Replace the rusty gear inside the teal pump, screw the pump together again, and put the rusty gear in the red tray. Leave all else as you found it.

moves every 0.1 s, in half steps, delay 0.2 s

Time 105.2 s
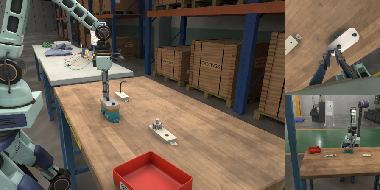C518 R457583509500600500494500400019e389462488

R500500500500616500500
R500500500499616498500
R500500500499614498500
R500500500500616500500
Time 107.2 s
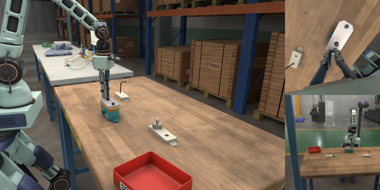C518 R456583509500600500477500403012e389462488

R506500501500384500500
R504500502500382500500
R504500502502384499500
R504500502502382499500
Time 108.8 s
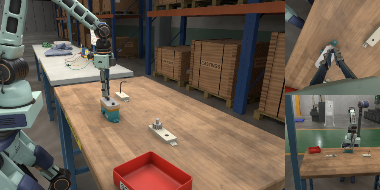C518 R457582509500600499524501597012e390462482

R500500500500500500506
hold
R500500500
R499498498500502500500
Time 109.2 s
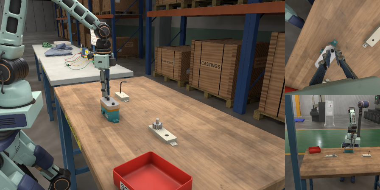C518 R457582509500600499523501597023e390462482

R500486497500512500500
R504474495500528500500
R507476490500560500500
R510486483500592500500
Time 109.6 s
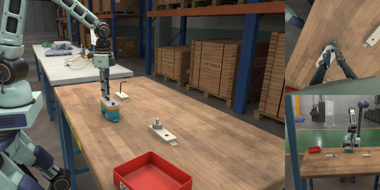C518 R457581509500600499527501596018e389461482

R511494482500604500500
R510496483500608500500
R508496484500610500500
R509498486499610498500
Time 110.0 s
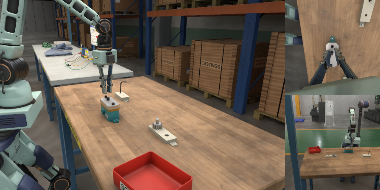C518 R459577506500600500577500564018e388461482

R509498486499612498500
R508498487500608500500
R508498487500610500500
R508500487499610498500
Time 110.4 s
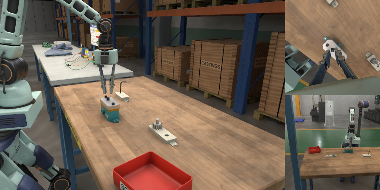C518 R461576502500600499599500486018e388461483

R506500488499610498500
R505500486500610500500
R505500486500612500500
R506500488499610498500
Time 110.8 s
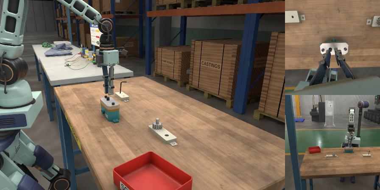C518 R462576500500600499557499418018e389461484

R506500488499608498500
R506500488502610499500
R506500488502610499500
R508500487499612498500
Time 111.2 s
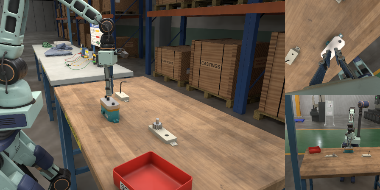C518 R464576497500600499477499403018e389462484

R508500487499610498500
R506500488500610500500
R506500488500610500500
R506502485500610500500
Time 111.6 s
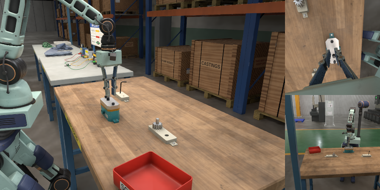C518 R465576494500600500413500452018e390462485

R507506482500608500500
R508508481499608498500
R510512480499604498500
R509516478500592500500
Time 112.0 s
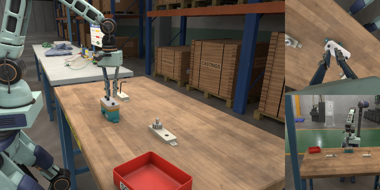C518 R467577491500600500405500532018e391462486

R505528484500556500500
R504534492499526498500
R502522499
R500508500500502500500
